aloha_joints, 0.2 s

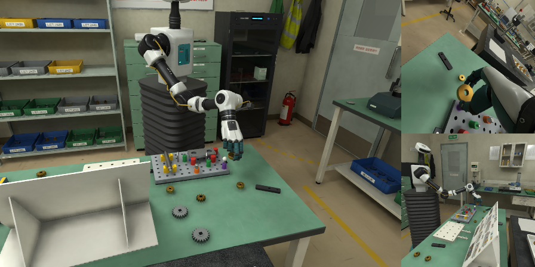R joints 41 -7 70 -26 -78 34, 639 -232 102, 0 0 -100, 84 -54 0, 40, tips 15 18 124, 24 73 125, 6 73 125, -10 41 57, -21 41 52. Torso joints 352. Base. Camera 1146 -947 624, -62 64 -45, 71 71 3
[0.717, -0.114, 1.220, -0.456, -1.362, 0.592, 0.42, 0.015, 0.018, 0.124, 0.024, 0.073, 0.125, 0.006, 0.073, 0.125, -0.010, 0.041, 0.057, -0.021, 0.041, 0.052, 0.352, 0.000, 0.000, 0.000]

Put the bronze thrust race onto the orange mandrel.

[0.642, -0.045, 1.364, -0.465, -1.472, 0.672, 0.26, 0.017, 0.041, 0.119, 0.022, 0.060, 0.123, 0.006, 0.062, 0.122, -0.011, 0.042, 0.056, -0.021, 0.042, 0.051, 0.352, 0.000, 0.000, 0.000]
